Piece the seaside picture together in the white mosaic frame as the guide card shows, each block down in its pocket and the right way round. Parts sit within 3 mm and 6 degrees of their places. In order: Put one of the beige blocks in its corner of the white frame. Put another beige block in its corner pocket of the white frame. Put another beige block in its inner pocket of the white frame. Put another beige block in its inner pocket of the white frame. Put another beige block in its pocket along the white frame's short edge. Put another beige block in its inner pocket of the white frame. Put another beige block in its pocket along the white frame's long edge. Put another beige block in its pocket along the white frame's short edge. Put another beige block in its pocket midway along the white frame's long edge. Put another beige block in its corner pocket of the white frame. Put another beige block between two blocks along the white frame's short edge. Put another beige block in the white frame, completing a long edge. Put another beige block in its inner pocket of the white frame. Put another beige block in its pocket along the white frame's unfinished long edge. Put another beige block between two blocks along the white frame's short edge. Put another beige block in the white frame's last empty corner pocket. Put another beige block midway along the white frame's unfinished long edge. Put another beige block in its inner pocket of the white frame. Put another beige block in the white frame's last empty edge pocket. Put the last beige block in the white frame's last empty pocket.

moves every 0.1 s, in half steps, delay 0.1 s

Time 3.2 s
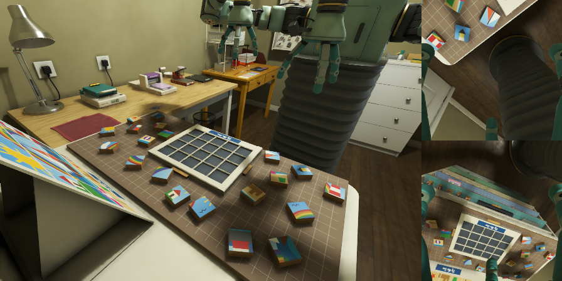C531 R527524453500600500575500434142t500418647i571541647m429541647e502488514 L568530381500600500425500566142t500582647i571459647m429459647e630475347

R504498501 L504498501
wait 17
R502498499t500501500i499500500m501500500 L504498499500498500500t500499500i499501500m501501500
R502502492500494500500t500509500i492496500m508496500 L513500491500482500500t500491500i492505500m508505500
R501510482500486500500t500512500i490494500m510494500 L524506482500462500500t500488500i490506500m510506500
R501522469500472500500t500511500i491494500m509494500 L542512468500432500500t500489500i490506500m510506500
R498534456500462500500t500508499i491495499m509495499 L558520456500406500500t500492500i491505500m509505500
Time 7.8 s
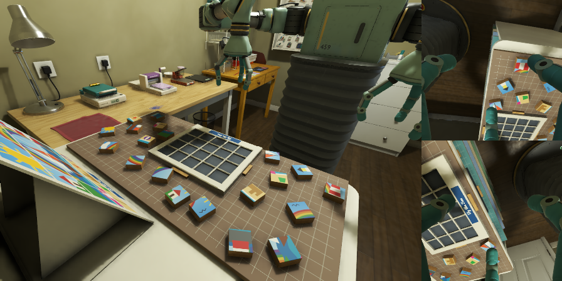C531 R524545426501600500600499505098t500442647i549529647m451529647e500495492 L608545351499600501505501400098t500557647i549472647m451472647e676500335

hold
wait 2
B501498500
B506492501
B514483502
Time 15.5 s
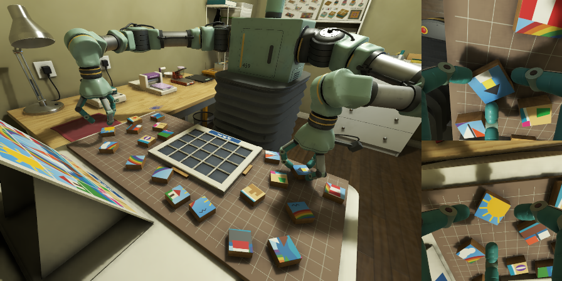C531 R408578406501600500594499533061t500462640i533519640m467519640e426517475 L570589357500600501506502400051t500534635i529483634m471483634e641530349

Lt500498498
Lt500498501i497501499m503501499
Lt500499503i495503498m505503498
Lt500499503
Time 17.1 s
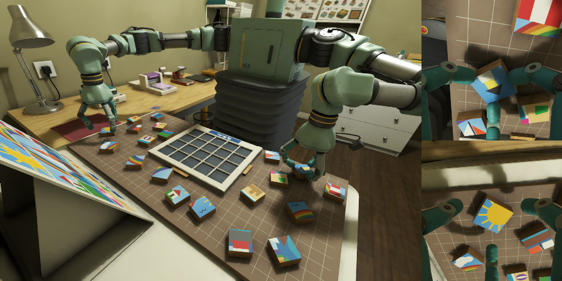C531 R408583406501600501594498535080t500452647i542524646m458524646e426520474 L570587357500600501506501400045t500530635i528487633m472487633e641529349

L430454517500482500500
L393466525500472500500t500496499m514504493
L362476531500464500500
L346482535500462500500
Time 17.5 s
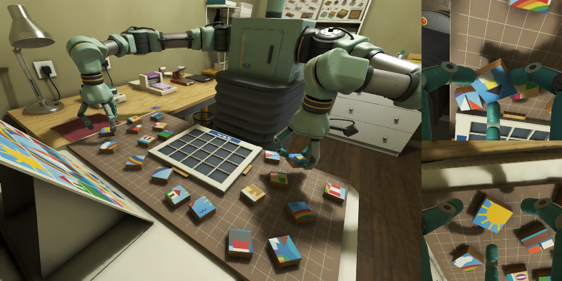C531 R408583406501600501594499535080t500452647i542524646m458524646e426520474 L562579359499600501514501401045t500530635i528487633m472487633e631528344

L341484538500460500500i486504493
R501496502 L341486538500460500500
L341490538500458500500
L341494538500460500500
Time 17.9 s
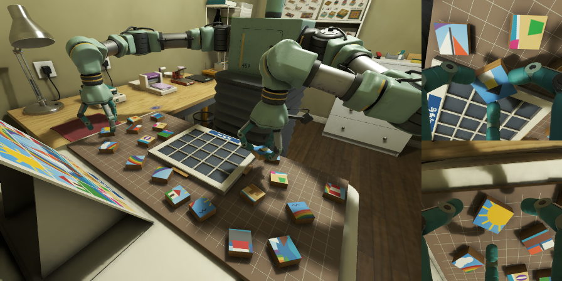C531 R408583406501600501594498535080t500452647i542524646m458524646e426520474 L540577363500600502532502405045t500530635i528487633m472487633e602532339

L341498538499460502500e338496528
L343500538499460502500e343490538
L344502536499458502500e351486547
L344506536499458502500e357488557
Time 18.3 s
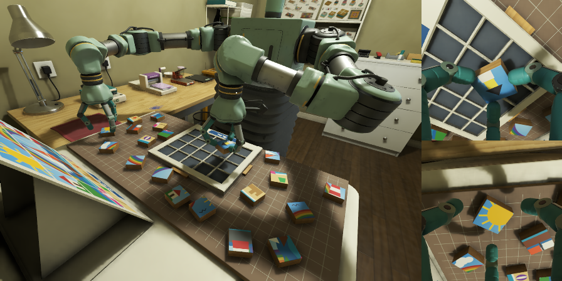C531 R408583406501600501594498535080t500452647i542524646m458524646e426520474 L511577369500600502555501417045t500530635i528487633m472487633e575532342

L344508534499458502500m515504493
L344512536499460502500i485504493e361484579
L358514532499464502500e377488581
L384518527499470502500e402492574
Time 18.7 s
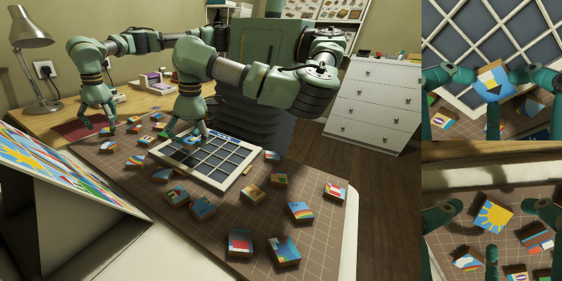C531 R408583406501600500594498535080t500452647i542524646m458524646e426520474 L485578374500600502573501432045t500530635i528487633m472487633e552529352

L422516517499480502500e434502556
L460510507
L487504501499496504500
hold
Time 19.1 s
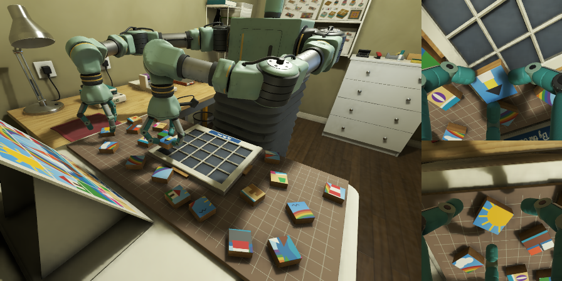C531 R408583406502600500594498535080t500452647i542524646m458524646e426520474 L469581378500600501582501442045t500530635i528487633m472487633e538528362

hold
Lm515503493
hold
hold
Li485503493
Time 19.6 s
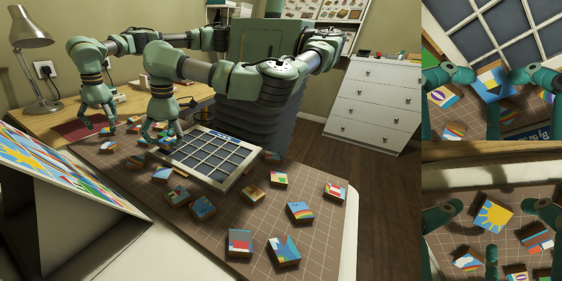C531 R408583406502600500594498535080t500452647i542524646m458524646e426520474 L469581378498600501582502443045t500530635i528487633m472486633e538529362

Lt500497500
R504496499
hold
hold
R508514500t500508495i493496495m507496495 L502512501
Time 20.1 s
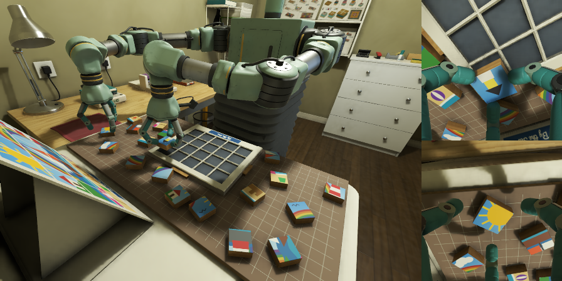C531 R408583406502600500594498535080t500452647i542524646m458524646e426520474 L469581378498600501582502443045t500530636i528487633m472486633e539529362

R511530499t500512491i490494491m510494491 L499526502
R511536499t500512490i489494490m511494490 L499532502
R507528498i495497494m505497494 L499526502
R504514499i496497494m504497494 L502518501e494502505
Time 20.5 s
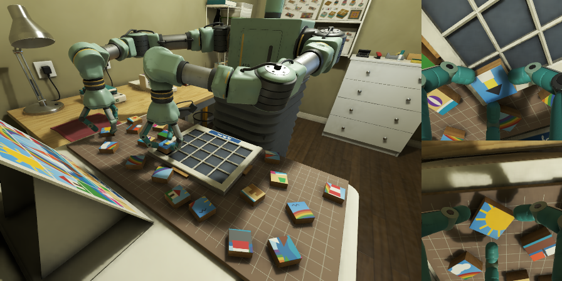C531 R409588406502600501594498535055t500465637i531518638m469518638e426522474 L468585378498600501582502443045t500530636i528487633m472486633e538531363

R504506501i497498496m503498496 L504512501e498496501
Li484503492
Rt500501498
Rt500502497
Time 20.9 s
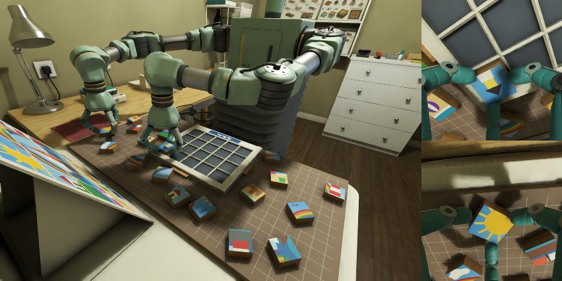C531 R409589406502600500594498535050t500466636i528516633m472516633e426523474 L468588378498600501582502443045t500530636i528487633m473487632e538531363

Rt500502500i498499499m502499499
Rt500502503i494497498m506497498
Rt500504502i491495496m509495496
Lt500498498i492502497m508502497
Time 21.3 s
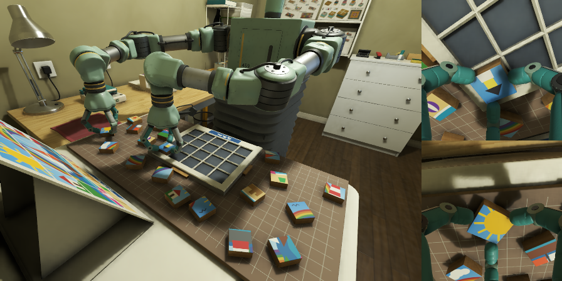C531 R409589406502600500594498535047t500468636i528515633m472515633e426523474 L468588378498600501582502443045t500530636i528487632m473487632e538531363

Rt500506498i488495494m512495494 Lt500501500i499500500m501500500
L502496501t500502500i501499501m499499500
L502492501t500503500i503499502m497498502
L502480501t500504500i504498504m496498504
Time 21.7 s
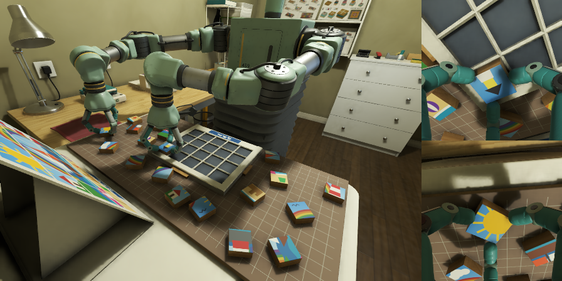C531 R409589406502600500594498535046t500469636i528514633m472514633e426523474 L468588378498600501582502443046t500531636i529487633m473486633e538531362

L504466501t500506503i507495510m493496509
L510460495500502500500t500510509i511492512m491494511
R504492501 L521464483500504500500t500513511i508493509m492494509
R504478501 L538472461500510500500i505495505m493494506
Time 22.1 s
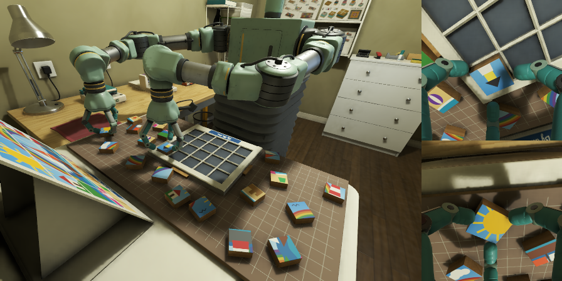C531 R409589406502600500594498535046t500469636i528514633m472514633e426523474 L469583378498600501582502442067t500540641i539480644m463481643e538528362

R504456499 L557480439500516500500t500505503
R514442494 L573484421500522500500
R534442483502496501500 L579486413500524500500i500499500
R564454464502490501500 L582486411500526500500t500501500
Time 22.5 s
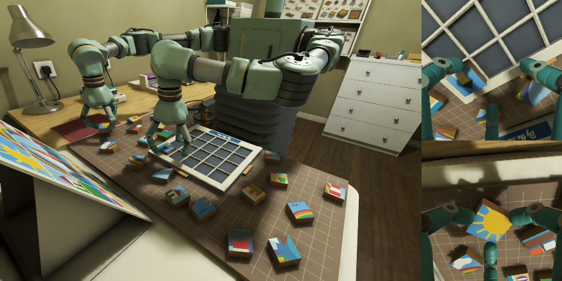C531 R409583405501600500594499535046t500469636i528514633m472514633e426521474 L477580368498600501576502435079t500547647i542477647m458476647e546526355

R597468445502482501500 L582486411501526498500
R624478430500478500500 L582488409501526498500
R639482423500476500500 L582490409500526500500
R644484421500476500500 L582492409500524500500
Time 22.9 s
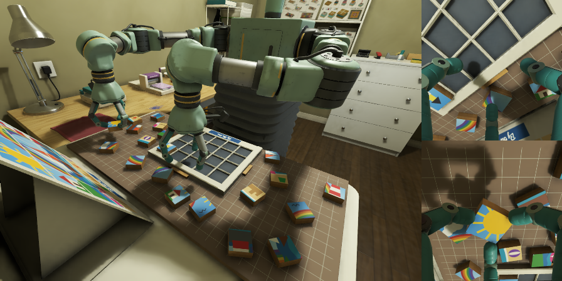C531 R424579397501600501590498544046t500469636i528514633m472514633e428517468 L490579354499600501566502425080t500548647i541476647m458476647e559523347

R644486421500476500500 L584492412500524500500
R644490421500476500500 L582494411498524499500
R642494420500476500500i487496494m513496494 L582496411498526499500
R642496420499476498500 L582498411498526499500
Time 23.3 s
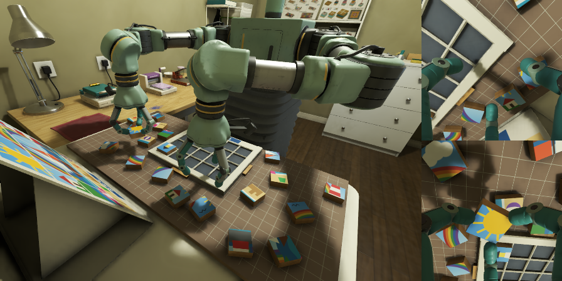C531 R444577386501600502584499554046t500469636i528514633m472514633e433517455 L501578341499600501557502418080t500548647i541476647m458476647e573520341

R642498420499476498500 L582500411500526500500
R642500420499476498500e580510394 L582502411500524500500
R644502421500476500500e590510397 L582504411500524500500
R642506420500476500500e600510398 L582504411500524500500
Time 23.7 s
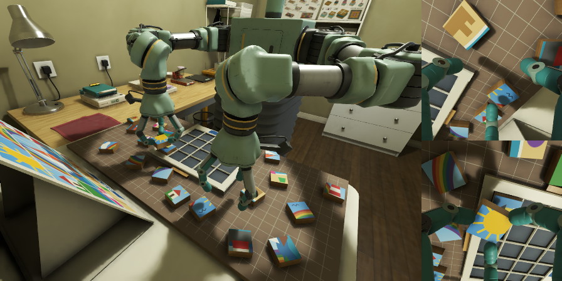C531 R470577371501600502575498566046t500470636i528514633m472514633e444517439 L516578325499600501543502410080t500548647i541476647m458476647e585518339

R641506422500476500500e610510400 L582506411498526499500
R641510422498476499500i487497494 L579506413498526499500
R641510422498476499500 L579506413498526499500
R628512431498478499500m513497494 L571510420498522499500
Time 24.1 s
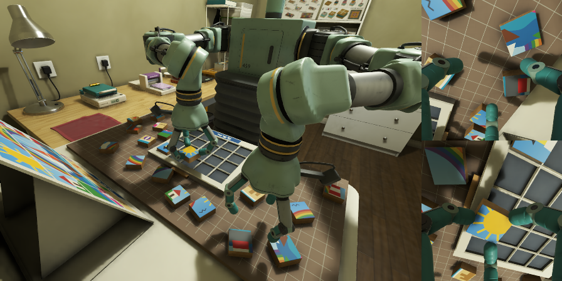C531 R493579358501600502566498575046t500470636i528514633m472514633e460518423 L529580310499600501529501404080t500548647i541476647m458476647e594517338

R603516444498482499500 L560514436500518500500
R571516464498488499500t500504499 L539514457498512499500
R538510482 L523510479
R514504496
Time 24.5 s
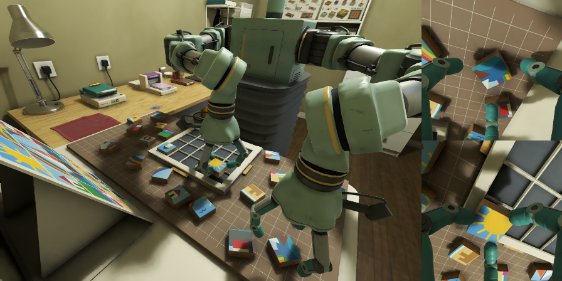C531 R509582349501600502558498581046t500470636i528514633m472514633e478519413 L539582299499600501520502402080t500548647i541476647m458476647e598517338

hold
hold
L501496504500500500500
hold
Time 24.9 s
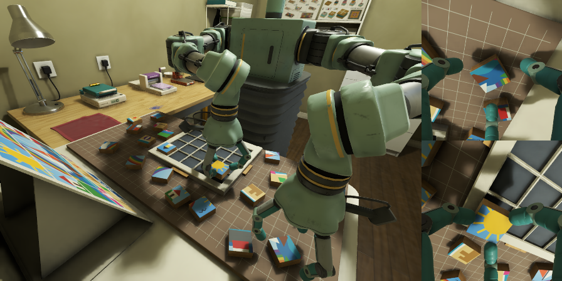C531 R510582349501600502558498582046t500470636i528514633m472514633e480520412 L539583299500600501519501402080t500548647i541476647m458476647e598518338

hold
Rm514497494 L499496504
R496496505
hold
Ri486497494
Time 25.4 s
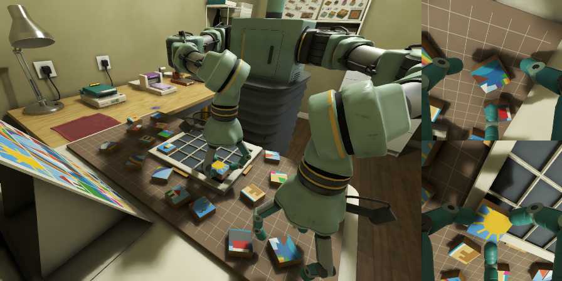C531 R510582349501600502558498582046t500470636i528514633m472515633e480520412 L539583299500600501519501402080t500548647i541476647m458476647e599518338

hold
hold
R502498507499498502500 L498516506t500492495i493504495m507504495
R503500511 L496532507500498500500t500488491i490506491m511506491
R503508511 L496538507t500488490i489506489m510506490
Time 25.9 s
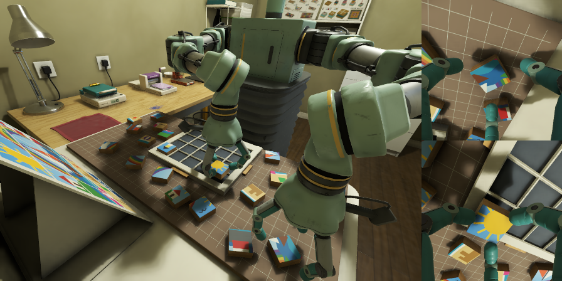C531 R510582349501600502558498582046t500470636i528515633m472515633e480520412 L539583299500600501519501402077t500546646i540477646m459477646e598518338

R502516509500498500500 L496530505t500493492i495503494m505503494
R500520506 L499516504500500500500t500498496i496502494m504502494
R501518504 Lt500500499
R501514504 Li498501497
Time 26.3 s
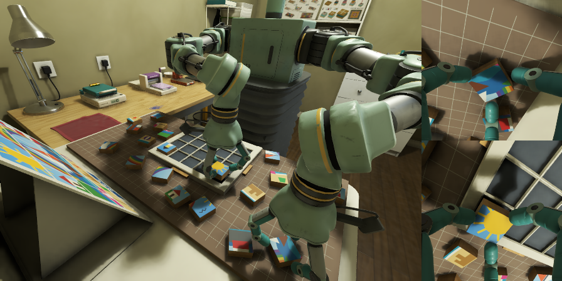C531 R510584350500600502557498582046t500470636i528515633m472515633e479521413 L538589299500600501520501402053t500534635i530483636m470483636e597521338

R501512502 Lt500499499
Lt500497497m501500499
R499504504 Lt500498500i497502498m503502498
Lt500496501i493504497m508504497
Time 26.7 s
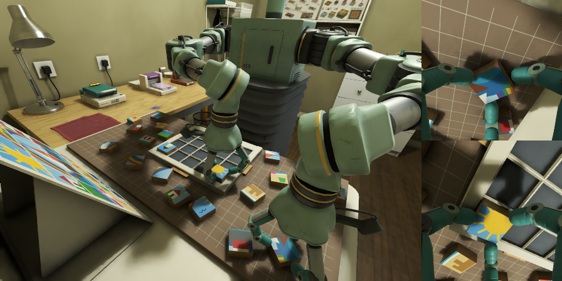C531 R510587350500600502556498583046t500470636i528515633m472515633e480523413 L539589300500600501520501402050t500533634i528484633m472484633e597521338

Lt500495501i490506495m510506495
Lt500502501i500499500m500499500
Lt500502498
Lm500497500
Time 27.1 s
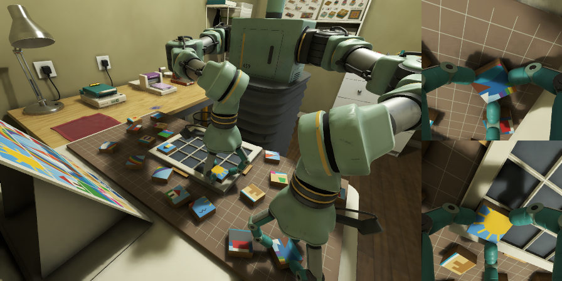C531 R510587350500600502556498583046t500470636i528515633m472515633e479523413 L539589300500600501520501402046t500530635i528486633m472486633e597521338

Lt500500497i499498500m501498500
Rt500503499 L498494506
hold
Li499500500m501500500
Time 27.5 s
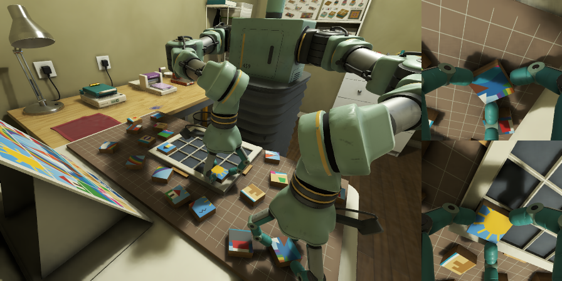C531 R510587350501600502556498583046t500470636i528515633m472515633e479523413 L539589300500600501520501402049t500532633i528483633m472484633e597521338

Rm514497494 L499496504
Li499501500
Lm501501499
Li499501499
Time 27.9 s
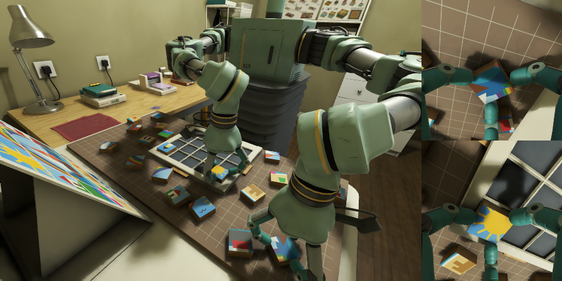C531 R510587350501600502556498583046t500470636i528515633m472515633e479523413 L538589300500600501520501402049t500532632i528483633m472483633e597521338

hold
Ri487496494m513496494
Rt500502499i493499498m507499498 Lt500491500i500500501
Rt500499500i500500501m500500501 Lt500499501i498501499m502501499
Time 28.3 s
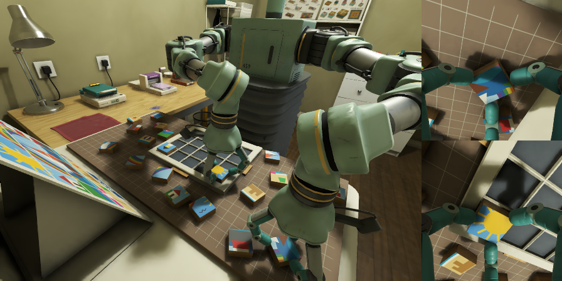C531 R510587350501600502556498583046t500470636i528515633m472515633e479523413 L538589300500600501520501402049t500532632i528484633m472484632e597521338

R499494504t500498500i502501501m499501501 Lt500498500i494503498m506503498
R499490504t500497500i503501502m497501502 Lt500498498i490506495m510505496
R501478504t500496500i504502504m496502504 Lt500494497i488506494m512506494
R501466504t500494502i508505509m492505509
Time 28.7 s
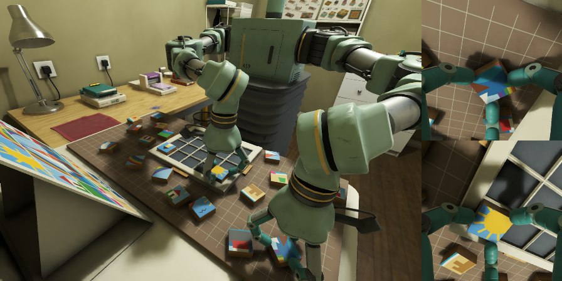C531 R510587350500600502556498583048t500469636i528515634m472515634e479523413 L538589300500600501520501402046t500529633i528485633m472485632e597521338

R492460506500498500500t500490508i513508511m487508511 L501494504t500495498
R475466507500492500500t500487510i510507509m490507509 L501492504
R449474512500486500500 L499476504
R424482520500478500500t500495503m499501501 L499456504
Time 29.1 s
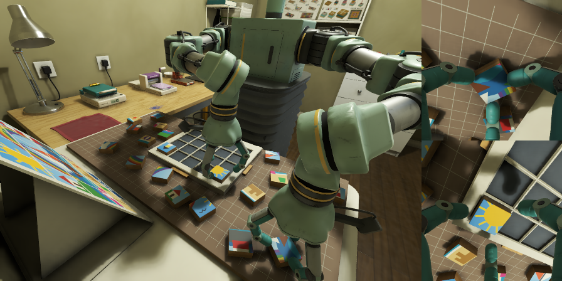C531 R509582350500600502556498583075t500458643i541523645m459523645e478519413 L538589300500600501520501402045t500529632i528486633m472486632e597521338

R404482524498472499500i499500500m501500500 L495444517500496500500m512505495
R392484527498468499500 L488442540500490500500
R390486529500466500500t500499500 L477452579500478500500
R390490529500468500500 L466462617500468500500
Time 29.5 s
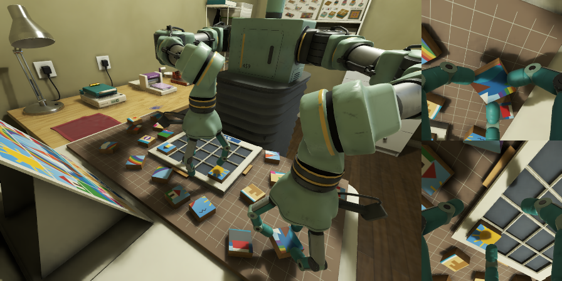C531 R495579353500600501544499590080t500453646i542524646m458524646e469517418 L538582302500600501522501402045t500529632i528486633m472486632e598517337

R390492527500468500500e451498534 L458474646501460498500e506500502
R390496527500468500500 L454480661501456498500e489516501
R390502527500468500500 L451486665501454498500e470528502
R390506527500468500500 L450492667502454501500e460536503
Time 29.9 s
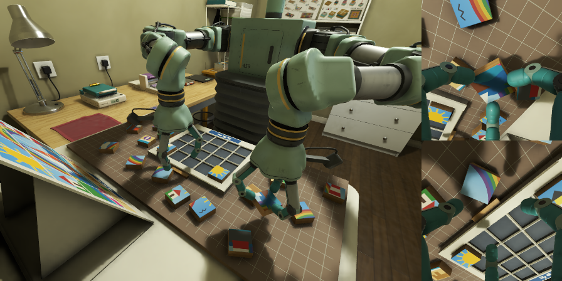C531 R478578356500600501526499596080t500452646i542524646m458524646e459515424 L531577321500600501540501408045t500529632i528486633m472486632e600516337

R390508527500468500500 L450496667502454501500
R390510527500468500500 L452502667502454501500
R401514526500470500500 L452508667500454500500
R419518520500476500500 L452512665500452500500
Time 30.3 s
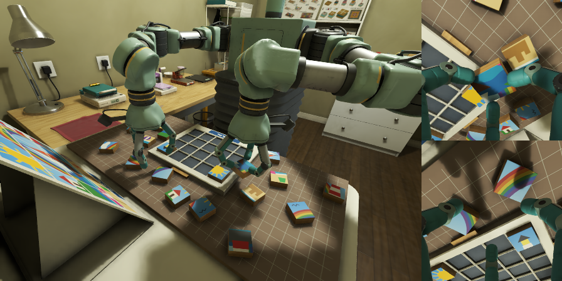C531 R462580359500600502511498599080t500452646i542524646m458524646e453515429 L524577344499600501559501419045t500529632i528486633m472486632e593522338

R447518516499484502500 L455516647500458500500
R473512509 L465522621502466501500
L477518581502478501500
R499498502 L489512545
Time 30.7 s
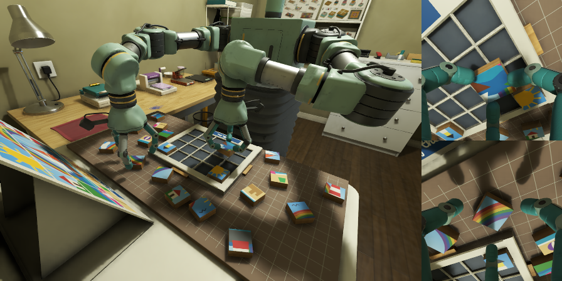C531 R449583362500600502498498600080t500452646i542524646m458524646e450516432 L515580372499600500579501438045t500529632i528486633m472486632e578529341

hold
hold
L501498502
hold
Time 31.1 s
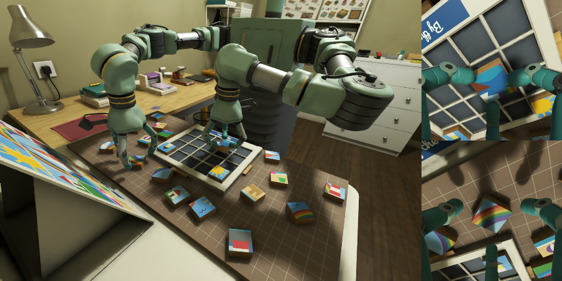C531 R449583362499600502497498600080t500452646i542524646m458524646e450516432 L514581377499600501582501442045t500529632i528486633m472486632e575531342

hold
hold
R503496503 L502498501500498500500
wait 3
R503516503499500498500t500505498i496497499m504497499 L501510502
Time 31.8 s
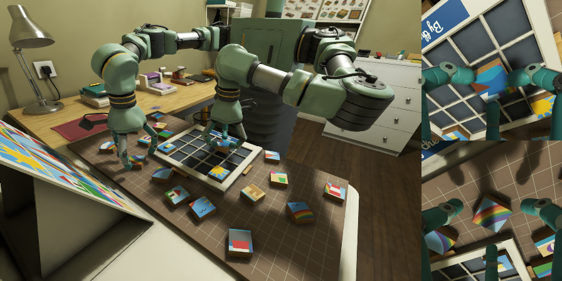C531 R449583362499600502498498600080t500452646i542524646m458524646e450516432 L514581377499600501582501443045t500529632i528486633m472486632e575532342

R505532504t500511493i490494491m510494491 L501520502498502499500
R505538504t500512490i490494490m510494490 L501526502
R503530503t500511488i490494488m510494488 L499522502
R503516503t500507496i497499500m503498500 L499516502
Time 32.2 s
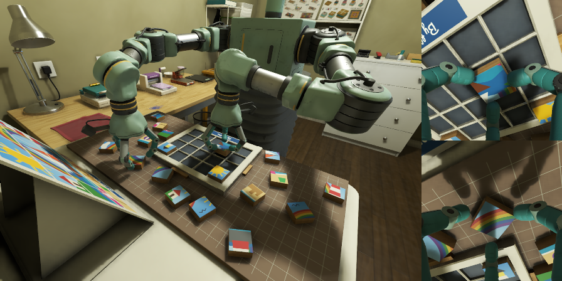C531 R449588362501600501498499600057t500464639i532518638m468518638e450519432 L514585377500600501582501442045t500529632i528486633m472486632e575533343

Rt500498502i498499497m502499497 L501512502
Rt500498501i499499498m502499498
Rt500499498m502499495
Rt500502495
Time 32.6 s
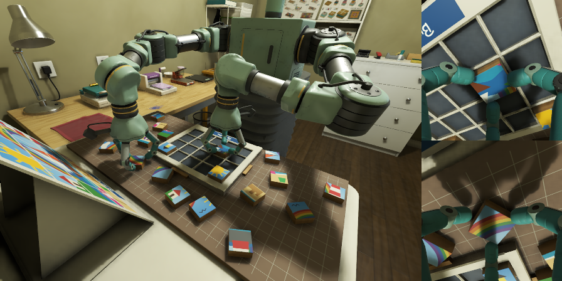C531 R450589362501600501498499600051t500465637i528516634m472516634e450520432 L514587377499600501582501442045t500529632i528486633m472486632e575535343

Rt500503499i498499500m502499500
Rt500502502i495498498m505498499
Rt500502503i494497498m506497499
Rt500504499i492496496m508496496 Li489504495m511505495
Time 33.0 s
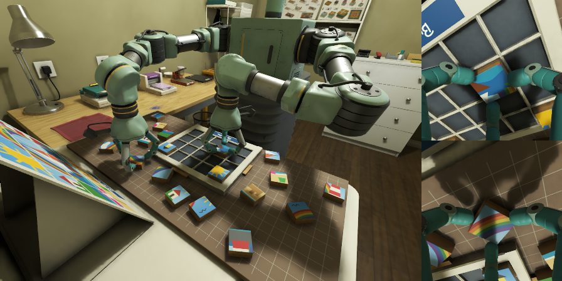C531 R450589362501600501498499600047t500468635i528515633m472515633e450520432 L514587377499600501582501442045t500529632i528486633m472486632e575535343

Ri491496496 Lt500498499i495502498m505502498
Rt500504497i490497495m509497495 Lt500501500i501500500m499500500
Ri490497495m510497495 L501494502t500502500i502499501m498498501
Ri489496495m511496495 L501490502t500504500i503498503m497498503
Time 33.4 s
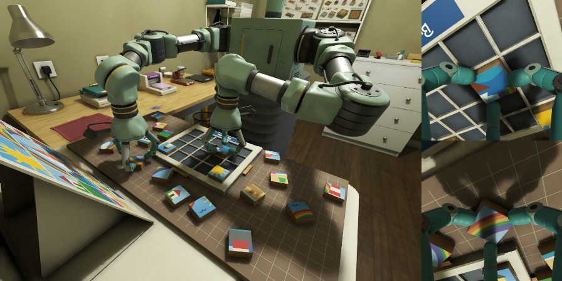C531 R450589362501600501498499600045t500470634i528514633m472514633e450520432 L514587377500600501582501442045t500529632i528486633m472487632e575535343

Rt500504499i488496494m512496494 L499478502t500505501i504497505m496497505
Ri487496494m512495494 L500466500t500507508i506496511m491493513
R501496502t500505499m513495494 L501462488500504500500t500516514i511492511m489492511
R501492502 L503470470500512500500m491493508
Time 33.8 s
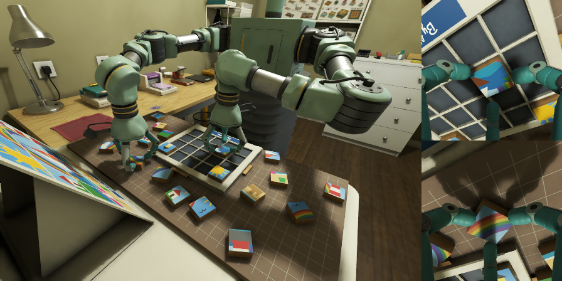C531 R450589362501600501498499600045t500470634i528513633m472514633e450520432 L514585377499600501582501442056t500534634i533483638m467483638e575533343

R501474502 L506476437500526500500
R501452502500498500500 L507480404500538500500
R515442504500492500500t500504498 L509482382500548500500
R536442506500482500500i487496493m513496493 L508484369499552502500
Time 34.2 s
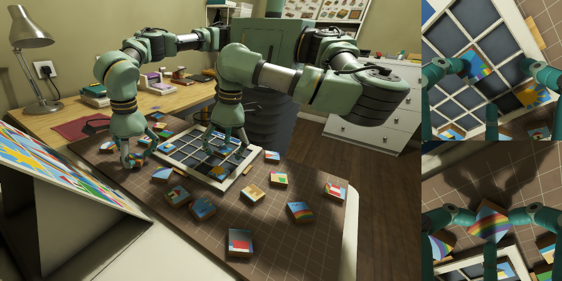C531 R450587362501600501497499600045t500471635i528514633m472514633e450519432 L514580369500600501575501434079t500547647i542477646m459476646e579528341

R573456508500466500500 L509486367499554502500
R605466510500452500500 L509488367499554502500
R632478513502440501500 L509492367500554500500
R644484512502434501500 L508496369500554500500
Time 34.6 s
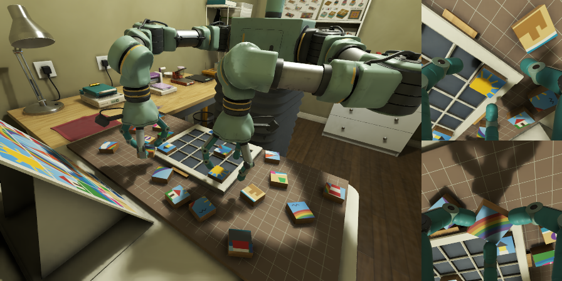C531 R461579363500600501479499598045t500471634i528513633m472514633e450513432 L516578345499600502549502413080t500548646i542477646m458476646e586521339

R648490513500432500500 L509502367500554500500
R646498513500432500500t500504499 L508506369498554501500
R646504515500432500500e545510461 L508510369498554501500
R644510514500432500500e552512457 L508510371498554501500
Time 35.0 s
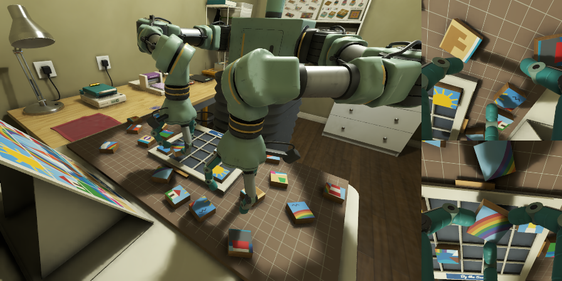C531 R484578365499600501444498583045t500471634i528513633m472514633e454511428 L518579323500600502522502402080t500548646i542476646m458476646e587517338

R627516514501440498500 L508514386498546501500
R603520511501452498500i486496493 L506520408498538501500
R566518509501468498500m514497493 L504518443498524499500
R536510506 L501512473498514499500
